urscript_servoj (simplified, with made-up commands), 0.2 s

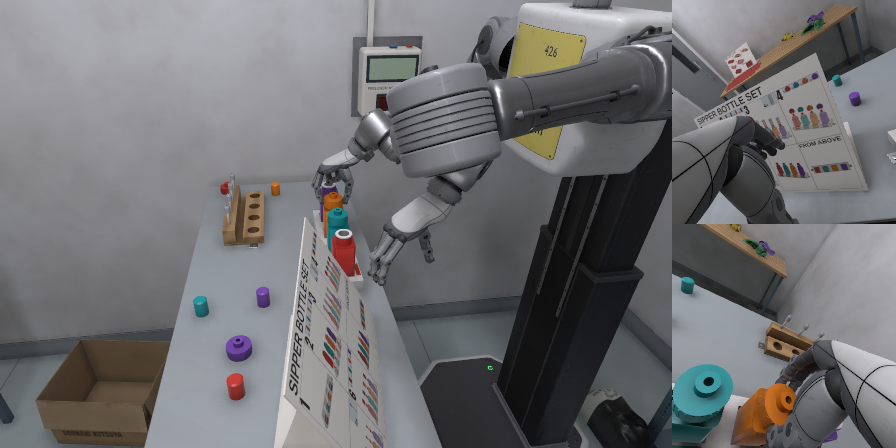R joints 6 37 -37 132 -1 -96 68, 483 -263 147, 0 1 -100, 93 -36 0, 45, tips 13 19 134, 27 80 135, 8 81 135, -11 47 60. L joints 83 42 -100 138 -136 98 -42, 403 139 207, 0 0 -100, -94 -34 0, 104, tips 9 10 133, 25 -112 135, 6 -113 135, -11 -113 131. Torso joints 860. Base. Camera 623 790 696, -12 -85 -51, -99 14 1
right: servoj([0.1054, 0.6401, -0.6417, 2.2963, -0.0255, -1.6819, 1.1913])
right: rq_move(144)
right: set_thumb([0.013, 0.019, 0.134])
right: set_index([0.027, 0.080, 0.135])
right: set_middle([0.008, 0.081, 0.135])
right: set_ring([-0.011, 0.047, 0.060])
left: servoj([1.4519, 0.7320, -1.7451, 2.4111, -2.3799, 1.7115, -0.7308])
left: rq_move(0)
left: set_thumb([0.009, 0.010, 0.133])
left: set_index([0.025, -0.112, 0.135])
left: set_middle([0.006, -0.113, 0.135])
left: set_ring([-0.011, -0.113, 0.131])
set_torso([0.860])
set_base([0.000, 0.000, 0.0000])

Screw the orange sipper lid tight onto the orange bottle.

right: servoj([0.1080, 0.6328, -0.6408, 2.2950, -0.0304, -1.6964, 1.1997])
right: set_thumb([0.014, 0.020, 0.134])
right: set_index([0.027, 0.081, 0.135])
right: set_middle([0.007, 0.081, 0.135])
set_base([0.000, 0.000, 0.0001])
